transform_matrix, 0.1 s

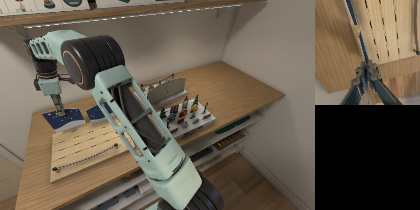R 602 285 175, 0 17 -98, -100 0 0, 2. Base. Head -27 43. Camera -5 98 637, 66 -33 -68, -45 -89 0
matrix: -0.004 -1.000 -0.001 0.602 -0.985 0.004 0.175 0.285 -0.175 0.001 -0.985 0.175; gripper: 0.002
base: 0.000 0.000 0.000
head: -0.469 0.746

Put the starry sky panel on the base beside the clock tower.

matrix: -0.005 -1.000 -0.002 0.582 -0.984 0.005 0.177 0.252 -0.177 0.002 -0.984 0.179; gripper: 0.000
head: -0.466 0.745
